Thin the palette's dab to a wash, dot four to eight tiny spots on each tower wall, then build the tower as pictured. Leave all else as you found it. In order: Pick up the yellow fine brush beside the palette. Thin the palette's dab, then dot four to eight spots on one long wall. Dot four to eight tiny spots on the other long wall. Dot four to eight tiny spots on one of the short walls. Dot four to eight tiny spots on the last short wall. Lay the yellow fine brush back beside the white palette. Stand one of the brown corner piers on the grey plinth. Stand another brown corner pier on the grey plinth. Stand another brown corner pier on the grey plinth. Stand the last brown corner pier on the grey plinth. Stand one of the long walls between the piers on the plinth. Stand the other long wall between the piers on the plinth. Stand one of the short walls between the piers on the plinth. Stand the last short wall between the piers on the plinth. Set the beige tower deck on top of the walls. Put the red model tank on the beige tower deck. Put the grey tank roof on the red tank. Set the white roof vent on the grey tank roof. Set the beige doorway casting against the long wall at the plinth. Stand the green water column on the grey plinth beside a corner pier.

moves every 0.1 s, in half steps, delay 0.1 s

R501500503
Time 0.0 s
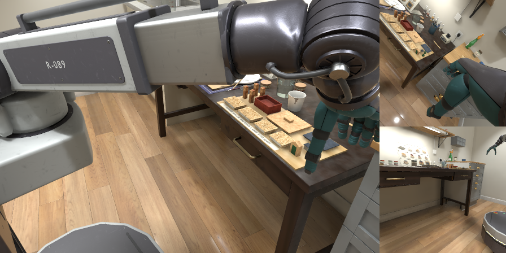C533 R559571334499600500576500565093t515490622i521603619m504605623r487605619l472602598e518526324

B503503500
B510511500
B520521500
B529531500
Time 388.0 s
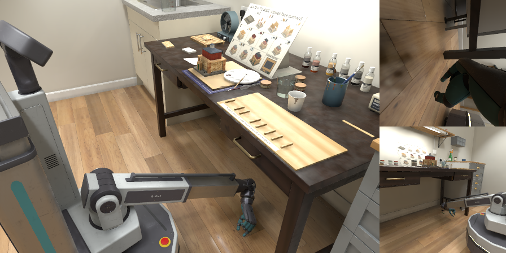C533 R563802462445574463552496414013t515525622i515570623m506536587r491532578l482532570e553754492

R509508463501504509500
R505504483
R502502494499500502500
hold
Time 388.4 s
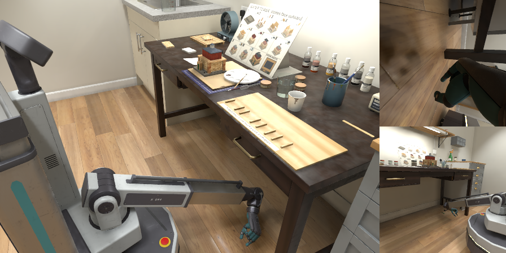C533 R565804453438570466549500413013t515525622i515570623m506536587r491532578l482532570e559756483

hold
hold
hold
hold
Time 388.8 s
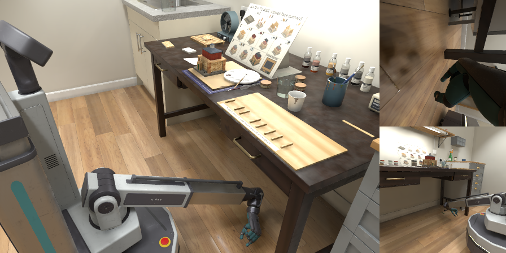C533 R565804453438570465549500413013t515525622i515570623m506536587r491532578l482532570e559757483

R497500501
hold
hold
hold
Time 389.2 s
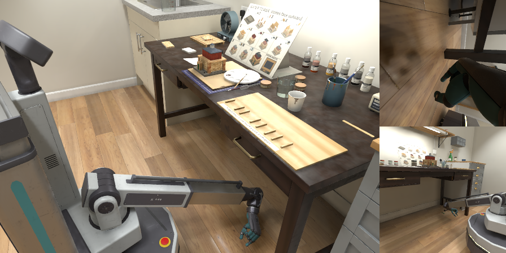C533 R565804453438570465549500413013t515525622i515570623m506536587r491532578l482532570e559757484

hold
B505499500
B516496500
B529493500
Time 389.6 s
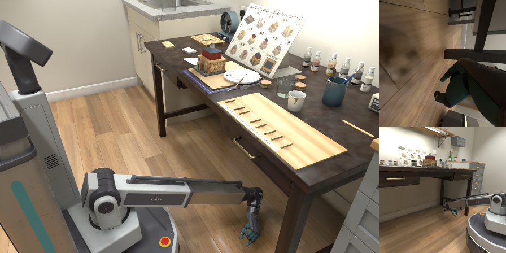C533 R566804453438570465549500413013t515525622i515570623m506536587r491532578l482532570e559757484

B540490500
B549487500
B557485500
B562485500
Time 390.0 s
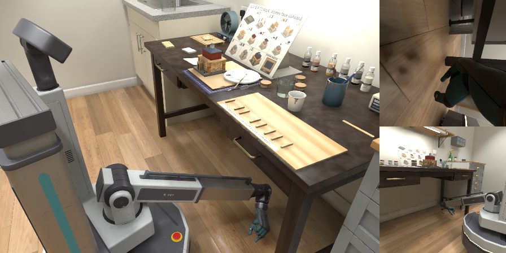C533 R580804460438570465549500413013t515525622i515570623m506536587r491532578l482532570e574757491

B565484500
B564484500
B561485500
B556486500
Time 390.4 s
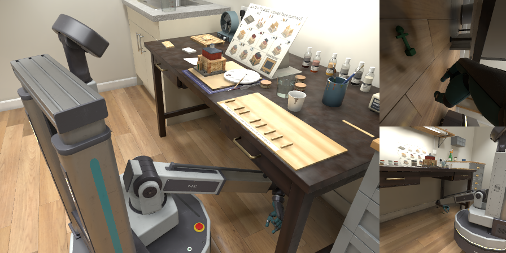C533 R604804472438570465549500413013t515525622i515570623m506536587r491532578l482532570e598757503

B549488500
B538490500
R500498500 B527493500
B514497500
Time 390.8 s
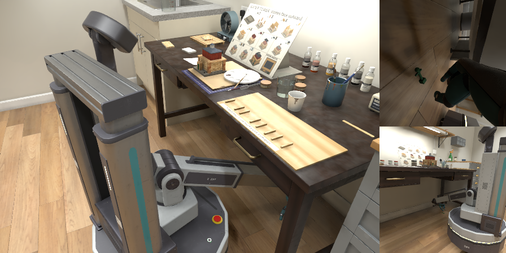C533 R624804482438570465549500413013t515525622i515570623m506536587r491532578l482532570e617757512

hold
hold
hold
hold
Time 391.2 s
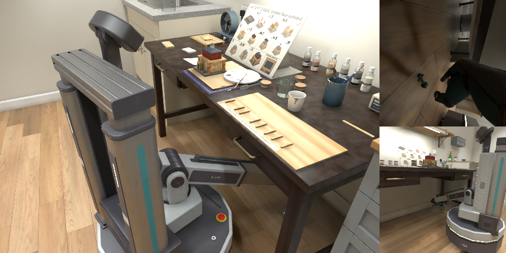C533 R627804483438570465549500413013t515525622i515570623m506536587r491532578l482532570e621757514

hold
hold
hold
R498508499
